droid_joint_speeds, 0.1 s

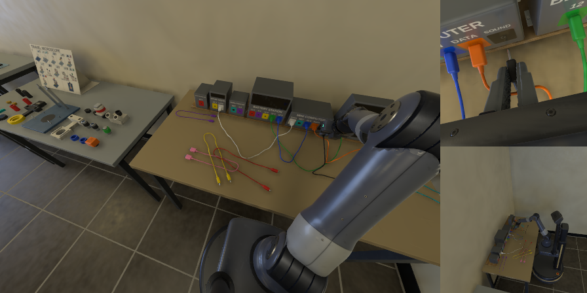R joints 19 39 79 18 34 -33, 639 -160 59, 52 0 -85, 2 -100 1, 11. Torso joints 414. Base. Camera 12 176 593, 58 19 -79, 31 -95 0

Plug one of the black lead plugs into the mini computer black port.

[-0.07, 0.12, -0.26, -0.23, 0.22, 0.38, 1.00, 0.000, 0.000, 0.000, 0.00]
